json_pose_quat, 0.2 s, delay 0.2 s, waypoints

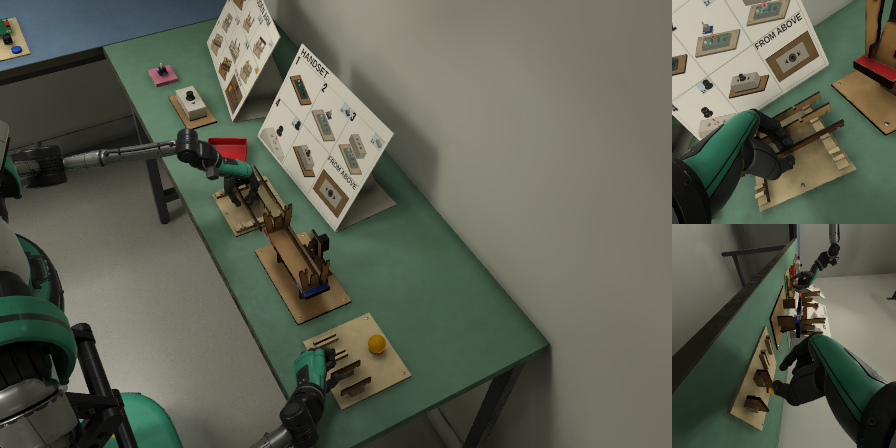R 535 -297 64, 74 10 -66, 1 99 16, 7, tips 15 31 124, 15 63 125, 7 43 74, -10 40 66, -21 39 60. L 579 248 33, 0 -18 -98, -100 0 0, 14, tips 15 -33 124, 24 -61 126, 6 -62 125, -10 -40 66, -21 -39 59. Base. Camera 183 -857 1266, 35 56 -75, 87 -49 4
{"right": {"position": [0.535, -0.297, 0.064], "rotation": [0.406, 0.037, 0.911, 0.069], "gripper": 0.007, "thumb": [0.015, 0.031, 0.124], "index": [0.015, 0.063, 0.125], "middle": [0.007, 0.043, 0.074], "ring": [-0.010, 0.040, 0.066], "little": [-0.021, 0.039, 0.060]}, "left": {"position": [0.579, 0.248, 0.033], "rotation": [0.062, 0.703, -0.706, 0.063], "gripper": 0.014, "thumb": [0.015, -0.033, 0.124], "index": [0.024, -0.061, 0.126], "middle": [0.006, -0.062, 0.125], "ring": [-0.010, -0.040, 0.066], "little": [-0.021, -0.039, 0.059]}, "base": [0.000, 0.000, 0.000]}

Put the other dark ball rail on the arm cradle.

{"right": {"index": [0.016, 0.062, 0.125], "middle": [0.006, 0.043, 0.072]}, "left": {"position": [0.579, 0.249, 0.034], "gripper": 0.004, "thumb": [0.015, -0.038, 0.124], "index": [0.024, -0.055, 0.125], "middle": [0.006, -0.057, 0.125], "ring": [-0.010, -0.041, 0.065], "little": [-0.021, -0.039, 0.060]}}
